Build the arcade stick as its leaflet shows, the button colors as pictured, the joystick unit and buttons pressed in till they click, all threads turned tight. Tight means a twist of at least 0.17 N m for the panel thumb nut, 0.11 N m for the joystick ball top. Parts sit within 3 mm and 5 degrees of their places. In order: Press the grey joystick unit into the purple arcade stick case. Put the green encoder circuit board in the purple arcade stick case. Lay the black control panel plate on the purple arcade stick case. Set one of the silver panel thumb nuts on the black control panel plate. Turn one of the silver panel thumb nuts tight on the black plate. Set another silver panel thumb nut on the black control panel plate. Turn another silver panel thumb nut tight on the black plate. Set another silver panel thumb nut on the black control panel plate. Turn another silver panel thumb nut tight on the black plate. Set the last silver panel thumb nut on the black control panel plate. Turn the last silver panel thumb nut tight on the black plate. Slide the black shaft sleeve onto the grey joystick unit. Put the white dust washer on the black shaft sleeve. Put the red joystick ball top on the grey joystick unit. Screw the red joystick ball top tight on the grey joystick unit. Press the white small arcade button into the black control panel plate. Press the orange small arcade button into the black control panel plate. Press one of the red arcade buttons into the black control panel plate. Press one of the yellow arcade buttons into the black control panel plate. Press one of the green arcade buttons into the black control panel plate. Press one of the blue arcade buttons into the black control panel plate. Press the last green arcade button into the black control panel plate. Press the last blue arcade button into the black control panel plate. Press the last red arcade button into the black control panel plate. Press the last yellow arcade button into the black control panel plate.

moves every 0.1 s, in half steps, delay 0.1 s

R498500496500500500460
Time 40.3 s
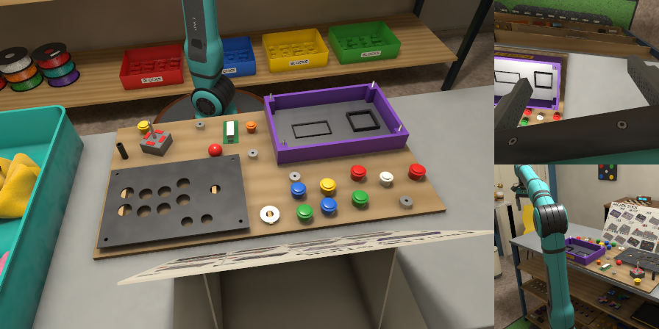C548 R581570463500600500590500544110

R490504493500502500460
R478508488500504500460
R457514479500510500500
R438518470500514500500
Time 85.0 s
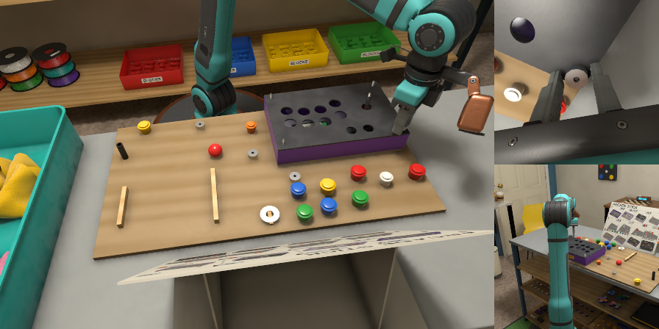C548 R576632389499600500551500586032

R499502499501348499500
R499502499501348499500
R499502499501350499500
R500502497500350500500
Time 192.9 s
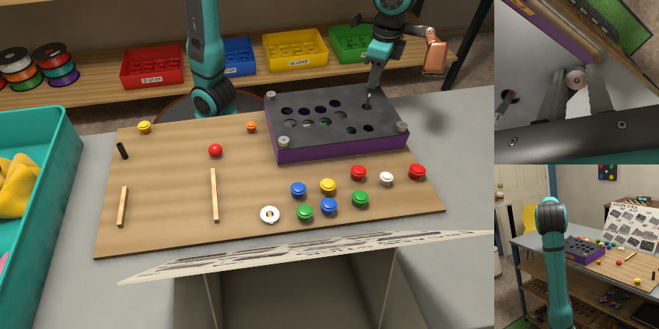C548 R571632431500600501569499572022

R501500496499650501500
R500500494499650501500
R500500494499650501500
R500500494499650501500
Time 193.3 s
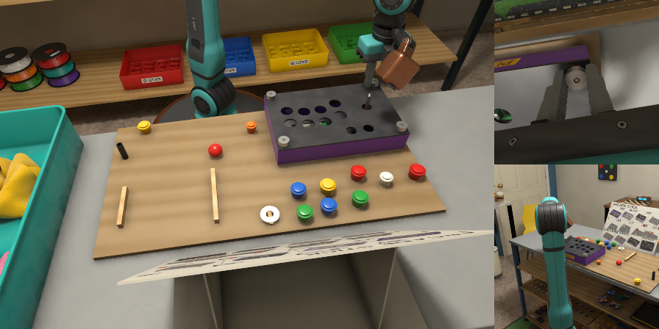C548 R571632431501600501600499499022

R500500494499650501500
R500500494499650501500
R500500494499650501500
R500500494500650503500
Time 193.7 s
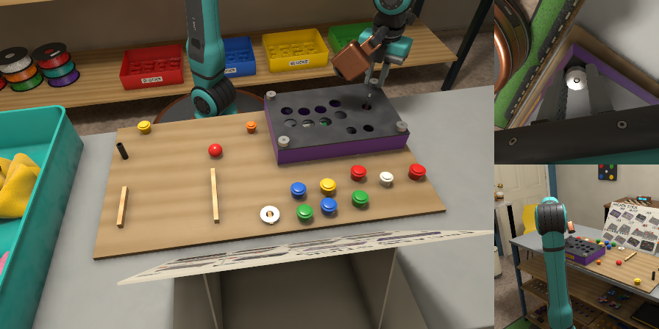C548 R571632431501600500567500426022

R498500496500650503500
R498500496501646501500
R498500496500628500500
R498500496500598500500
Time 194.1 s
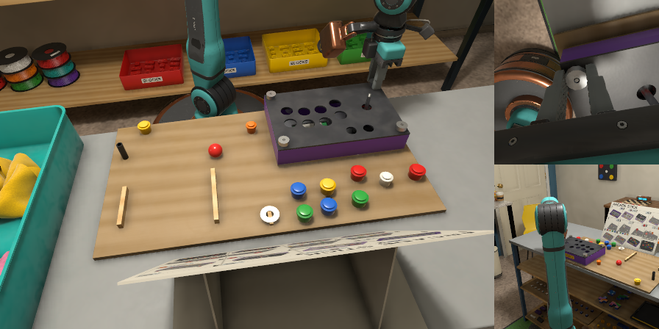C548 R571632431500600500494500400022

R498500496500542500500
R498500496500486500510
R498500496500430500500
R498500496500390500500
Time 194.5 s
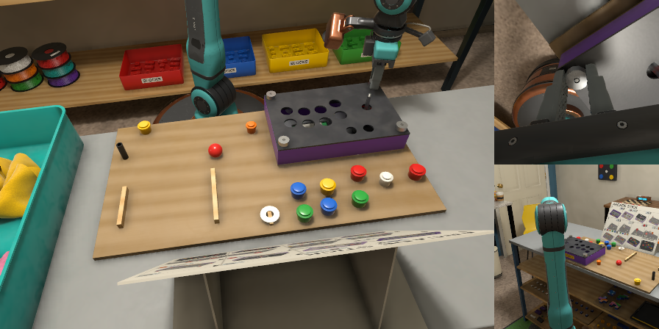C548 R571632431500600500487500401032

R497500497500368500500
R499500499500358500500
R499500499500354500500
R500502497500354500500
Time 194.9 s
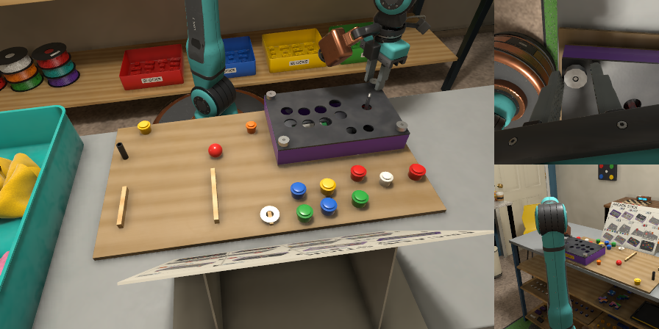C548 R571632431500600500557500418032

R500502497500354500500
R500502497500354500500
R500502497500354500500
R499502499500354500500
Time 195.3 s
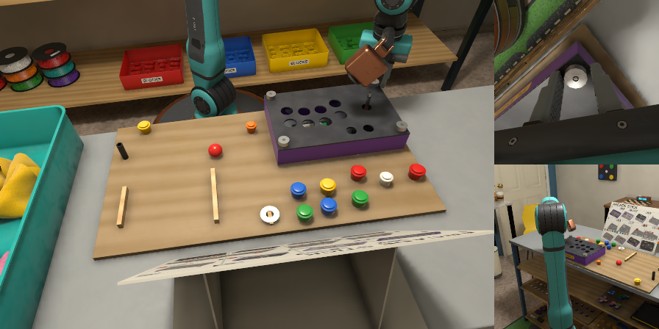C548 R571632431500600500599500484032

R499502499500354500500
R499500499501354499500
R498500496501354499500
R498500496501354499500
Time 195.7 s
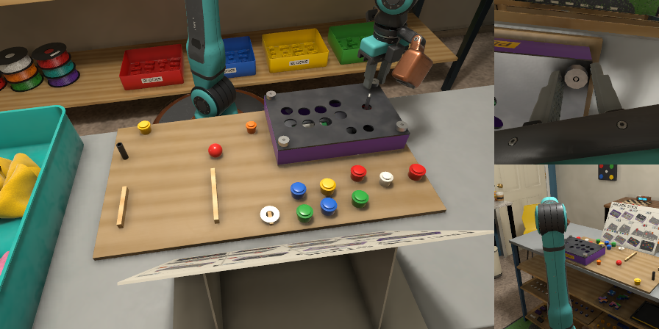C548 R571632431499600500580500560032

R498502496501354499500
R499502499501354499500
R499502499501354499500
R500502497501354499500
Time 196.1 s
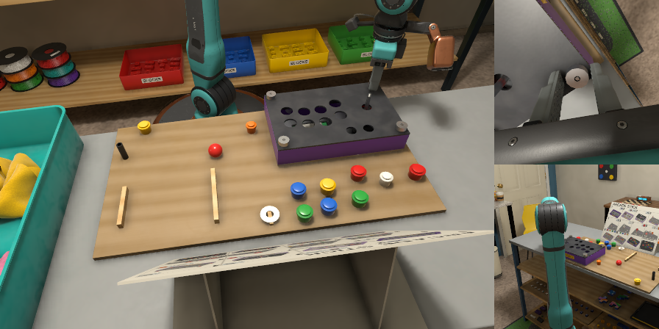C548 R571632431499600500513500599032

R500500497501354499500
R500500497501356499500
R500500497500376500500
R498502496500400500500
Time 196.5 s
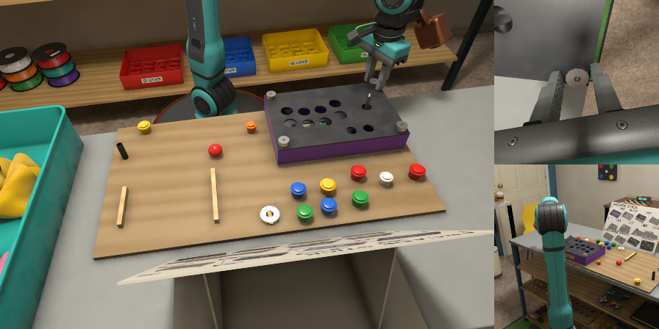C548 R571632431500600500439500580032

R498502496500438500500
hold
R499500499501488501500
hold
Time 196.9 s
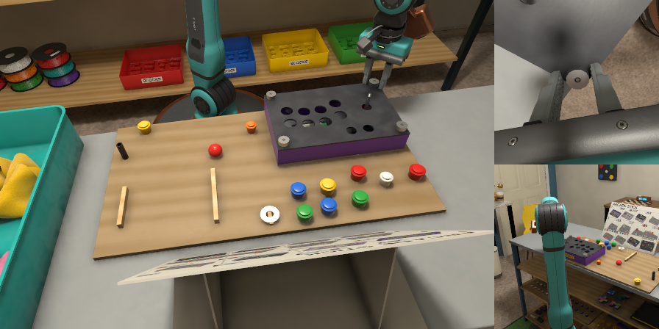C548 R571632431500600499420500561032

hold
R500502497
R500502497501504499481
R500502497501522499500
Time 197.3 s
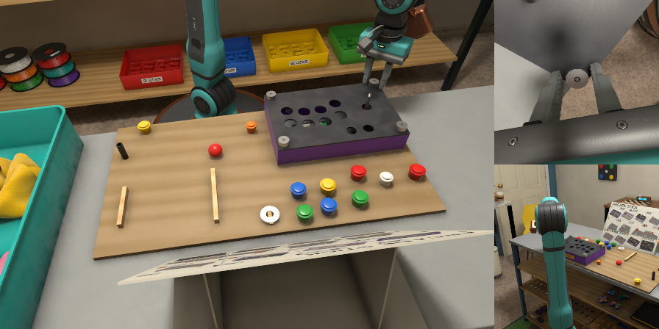C548 R571632431500600500420500560031

R500502497500548500500
R500502497500584500500
R500502497500614500500
R500502497500636500500
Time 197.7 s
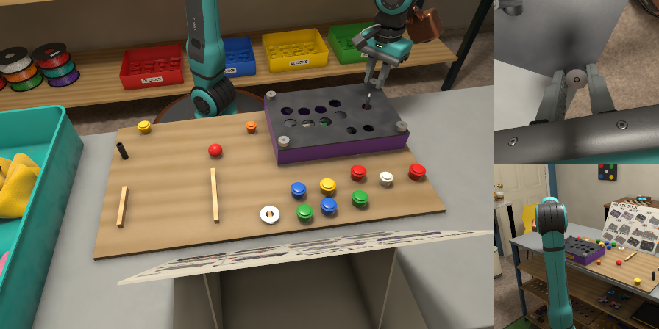C548 R571632431500600500447500585024

R500502497500644500500
R501502496500648500500
R501502496500648500500
R501502496499650501500
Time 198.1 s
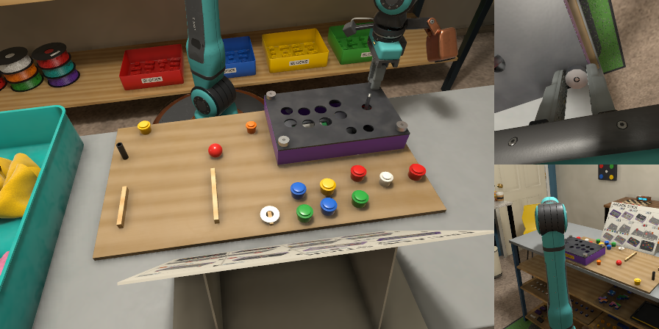C548 R571632431500600501523499597024

R501502496499650501500
R501502496499650501500
R500502494497650500500
R500502494497650500500
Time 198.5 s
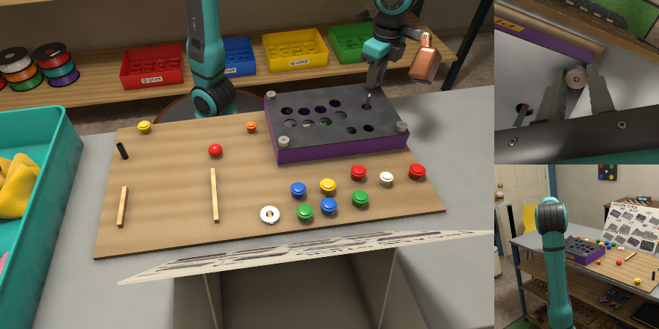C548 R571632431500600501587500550024

R500502494497650500500
R499500499500650500500
R499500499500648500500
R500500500501650501500
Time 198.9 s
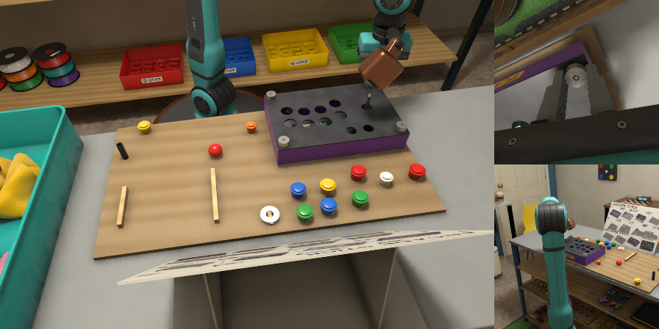C548 R571632431501600500596499471023

R501500499501646501500
R500500497501628501500
R500500497500602500500
R501502496500566500500
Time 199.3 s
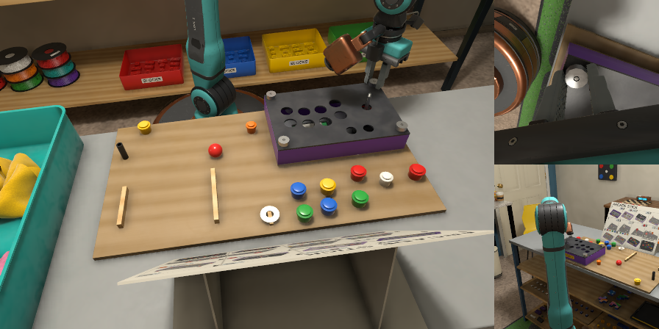C548 R571632431500600500553500415024

hold
hold
hold
hold
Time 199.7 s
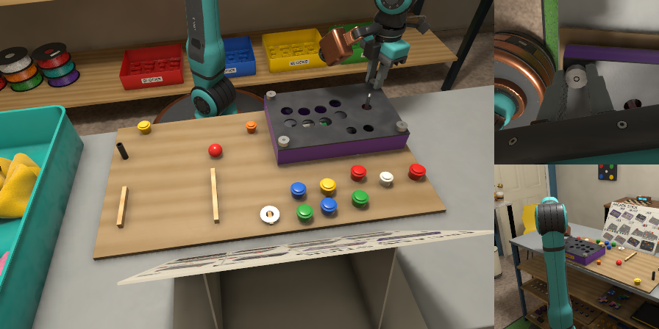C548 R571632431500600500540500408022

hold
R500502497500524500500
R500502497500548500500
R500502497499578499500
R500502497499598499500
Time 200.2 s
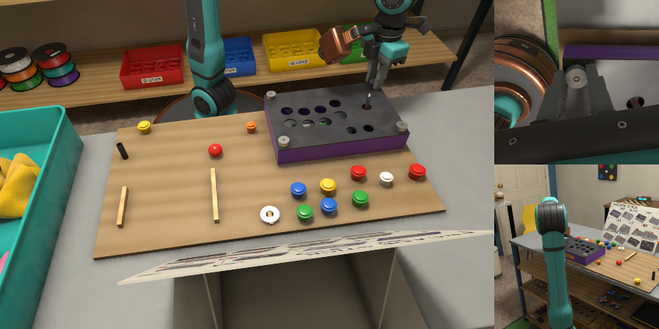C548 R571632431499600500527500404023

R498500496501600499500
R498500496501588499500
R498500496501558499500
R498500496500532500500
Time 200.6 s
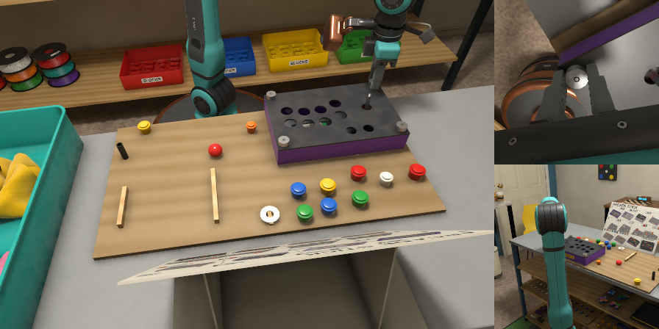C548 R571632431500600500476500403024

hold
hold
hold
hold
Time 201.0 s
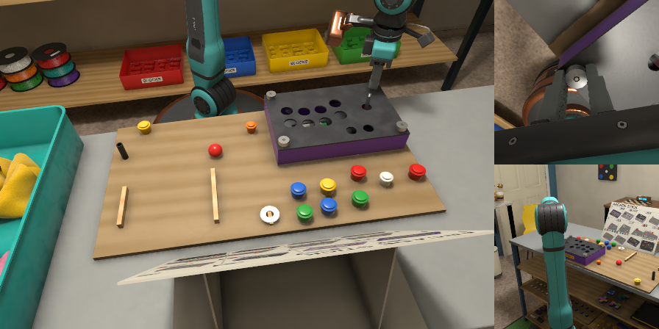C548 R571632431500600500467500406023

R501500496500498500512
hold
hold
R499502499
